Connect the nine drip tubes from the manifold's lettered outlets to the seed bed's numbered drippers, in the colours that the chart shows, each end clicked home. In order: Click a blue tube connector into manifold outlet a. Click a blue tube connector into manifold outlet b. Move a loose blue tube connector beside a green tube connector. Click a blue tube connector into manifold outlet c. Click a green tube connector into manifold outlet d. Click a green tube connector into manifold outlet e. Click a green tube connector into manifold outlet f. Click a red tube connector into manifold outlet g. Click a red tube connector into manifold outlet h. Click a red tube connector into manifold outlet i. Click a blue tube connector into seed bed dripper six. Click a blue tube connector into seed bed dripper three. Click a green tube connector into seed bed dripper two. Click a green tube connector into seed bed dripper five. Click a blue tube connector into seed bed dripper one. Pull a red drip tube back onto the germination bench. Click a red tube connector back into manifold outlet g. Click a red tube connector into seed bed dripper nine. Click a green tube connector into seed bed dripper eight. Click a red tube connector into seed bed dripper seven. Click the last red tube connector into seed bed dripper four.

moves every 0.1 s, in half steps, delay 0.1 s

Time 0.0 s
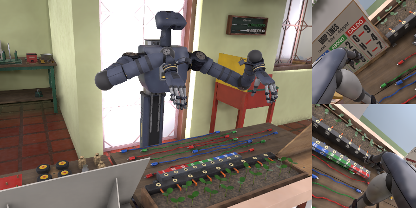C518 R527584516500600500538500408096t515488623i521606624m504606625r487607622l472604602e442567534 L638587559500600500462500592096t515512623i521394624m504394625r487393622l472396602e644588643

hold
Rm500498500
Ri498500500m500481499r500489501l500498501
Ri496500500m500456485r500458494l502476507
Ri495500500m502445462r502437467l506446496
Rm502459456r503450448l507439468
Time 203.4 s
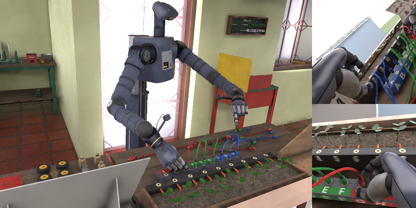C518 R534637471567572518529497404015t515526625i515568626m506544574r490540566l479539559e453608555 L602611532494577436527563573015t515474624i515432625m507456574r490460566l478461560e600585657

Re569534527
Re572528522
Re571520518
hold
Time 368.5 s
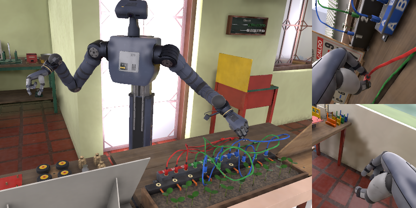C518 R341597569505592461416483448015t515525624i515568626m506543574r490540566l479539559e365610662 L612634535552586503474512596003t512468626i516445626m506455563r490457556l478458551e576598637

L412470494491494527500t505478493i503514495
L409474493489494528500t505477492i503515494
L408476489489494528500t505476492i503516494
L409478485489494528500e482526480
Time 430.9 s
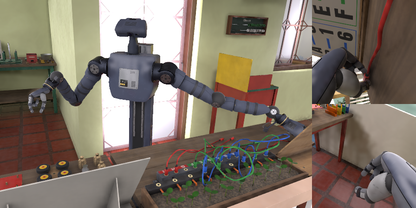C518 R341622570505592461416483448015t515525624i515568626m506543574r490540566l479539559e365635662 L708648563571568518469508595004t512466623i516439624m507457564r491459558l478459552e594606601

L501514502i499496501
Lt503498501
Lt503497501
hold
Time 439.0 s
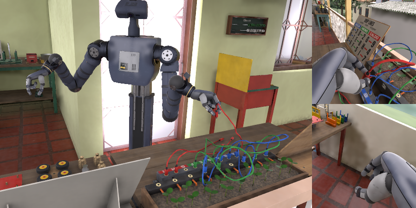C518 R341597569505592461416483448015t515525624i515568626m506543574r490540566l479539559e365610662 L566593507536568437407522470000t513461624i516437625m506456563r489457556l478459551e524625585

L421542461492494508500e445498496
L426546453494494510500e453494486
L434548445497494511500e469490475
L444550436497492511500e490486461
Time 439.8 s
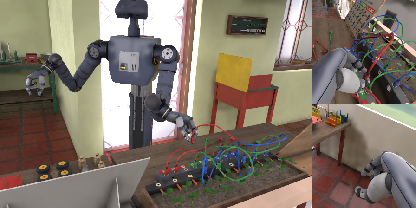C518 R341597569505592461416483448015t515525624i515568626m506543574r490540566l479539559e365610662 L539613482534569436409505458000t512462624i515438625m506456563r489457556l478459551e510621574

L481530453500496508500t502484494i502514495
L489520468500496506500i502515494
L495512481501498504500t502487496i502513496
L497506490t502489496i502511496
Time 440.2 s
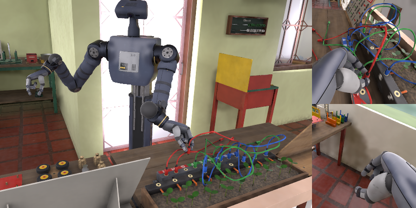C518 R341597569505592461416483448015t515525624i515568626m506543574r490540566l479539559e365610662 L535619473532570437411501455000t512461624i515438624m506455562r489457556l478459551e506617567

Lt502494498i501506498
Lm500500501
hold
hold
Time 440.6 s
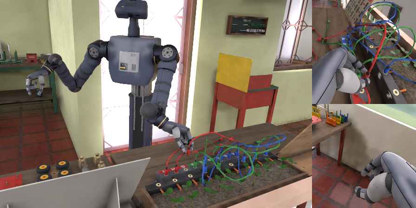C518 R341597569505592461416483448015t515525624i515568626m506543574r490540566l479539559e365610662 L535619473532571437411500455001t513462624i516437624m506455563r489457556l478459551e505616565

hold
hold
hold
hold
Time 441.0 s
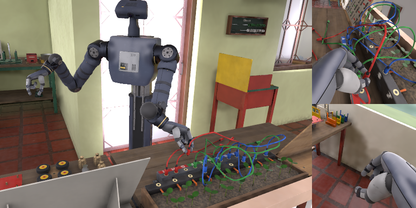C518 R341597569505592461416483448015t515525624i515568626m506543574r490540566l479539559e365610662 L535619473532571437411500455001t513461624i516437624m506455563r489457556l478459551e505616566

hold
hold
hold
hold
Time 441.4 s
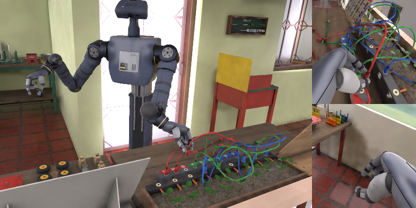C518 R341597569505592461416483448015t515525624i515568626m506543574r490540566l479539559e365610662 L535619473532571437411500455001t513461624i516437624m506455563r489457556l478459551e505616566

hold
hold
hold
hold
hold
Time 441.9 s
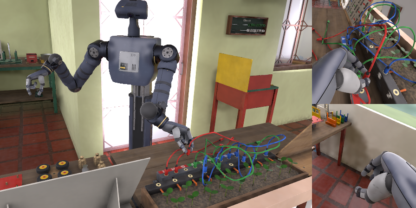C518 R341597569505592461416483448015t515525624i515568626m506543574r490540566l479539559e365610662 L535619473532571437411500455001t513461624i516437624m506455563r489457556l478459551e505616566

hold
hold
hold
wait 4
Lt499493498
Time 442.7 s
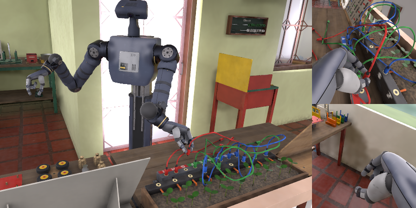C518 R341597569505592461416483448015t515525624i515568626m506543574r490540566l479539559e365610662 L535619473532571437411500455001t513461624i516437624m506455563r489457556l478459551e505616566

hold
hold
hold
hold
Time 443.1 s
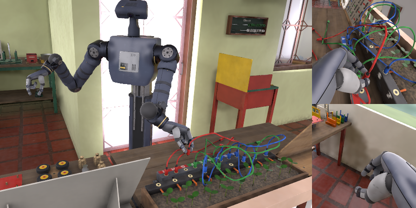C518 R341597569505592461416483448015t515525624i515568626m506543574r490540566l479539559e365610662 L535619473532571437411500455000t511461624i516437624m506455563r489457556l478459551e505616566

hold
hold
hold
hold
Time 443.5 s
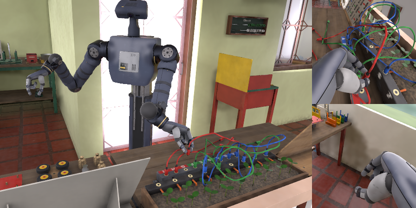C518 R341597569505592461416483448015t515525624i515568626m506543574r490540566l479539559e365610662 L535619473532571437411500455000t511461624i516437624m506455563r489457556l478459551e505616566

hold
hold
hold
hold
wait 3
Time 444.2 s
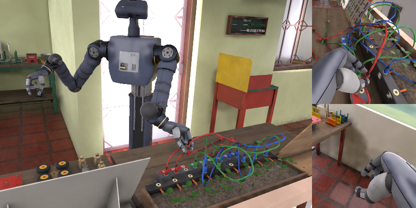C518 R341597569505592461416483448015t515525624i515568626m506543574r490540566l479539559e365610662 L535619473532571437411500455000t511461624i516437624m506455563r489457556l478459551e505616566

hold
hold
hold
hold
hold
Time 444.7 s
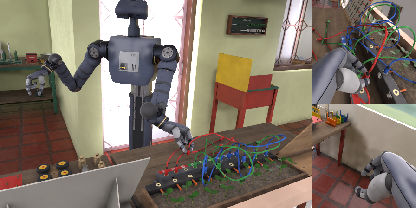C518 R341597569505592461416483448015t515525624i515568626m506543574r490540566l479539559e365610662 L535619473532571437411500455000t511461624i516437624m506455563r489457556l478459551e505616566

hold
hold
hold
hold
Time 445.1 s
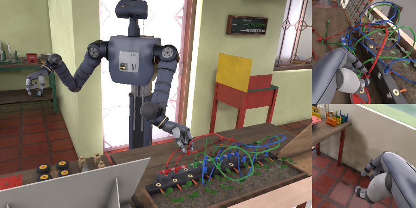C518 R341597569505592461416483448015t515525624i515568626m506543574r490540566l479539559e365610662 L535619473532571437411500455000t511461624i516437624m506455563r489457556l478459551e505616566

hold
hold
hold
hold
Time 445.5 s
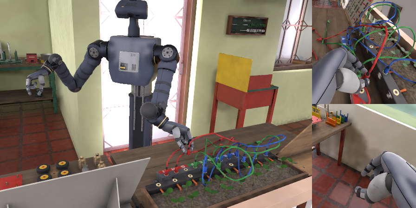C518 R341597569505592461416483448015t515525624i515568626m506543574r490540566l479539559e365610662 L535619473532571437411500455000t511461624i516437624m506455563r489457556l478459551e505616566

hold
hold
hold
hold
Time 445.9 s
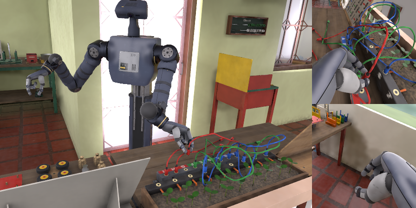C518 R341597569505592461416483448015t515525624i515568626m506543574r490540566l479539559e365610662 L535619473532571437411500455000t511461624i516437624m506455563r489457556l478459551e505616566

Lt502493498i501506499
hold
hold
hold
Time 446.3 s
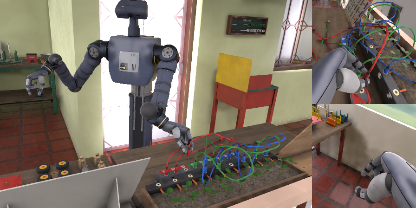C518 R341597569505592461416483448015t515525624i515568626m506543574r490540566l479539559e365610662 L535619473532571437411500455000t512461624i516437625m506455563r489457556l478459551e505616566

hold
hold
hold
hold
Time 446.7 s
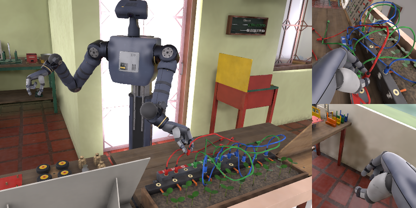C518 R341597569505592461416483448015t515525624i515568626m506543574r490540566l479539559e365610662 L535619473532571437411500455000t512461624i516437625m506455563r489457556l478459551e505616566

hold
hold
hold
hold
hold
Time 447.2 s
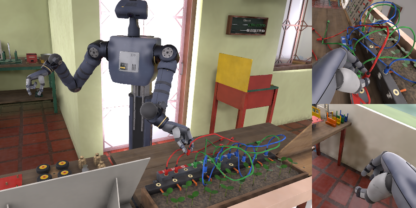C518 R341597569505592461416483448015t515525624i515568626m506543574r490540566l479539559e365610662 L535619473532571437411500455000t512461624i516437625m506455563r489457556l478459551e505616566

hold
hold
hold
hold
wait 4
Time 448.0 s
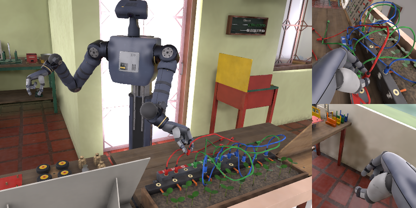C518 R341597569505592461416483448015t515525624i515568626m506543574r490540566l479539559e365610662 L535619473532571437411500455000t512461624i516437625m506455563r489457556l478459551e505616566

hold
hold
hold
hold
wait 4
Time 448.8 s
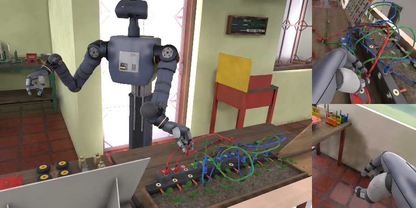C518 R341597569505592461416483448015t515525624i515568626m506543574r490540566l479539559e365610662 L535619473532571437411500455000t512461624i516437625m506455563r489457556l478459551e505616566

hold
hold
hold
hold
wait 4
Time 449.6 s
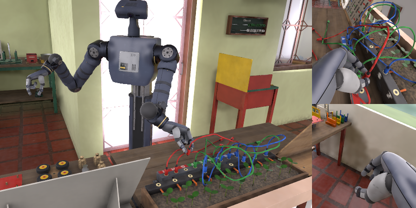C518 R341597569505592461416483448015t515525624i515568626m506543574r490540566l479539559e365610662 L535619473532571437411500455000t512461624i516437625m506455563r489457556l478459551e505616566

hold
hold
hold
hold
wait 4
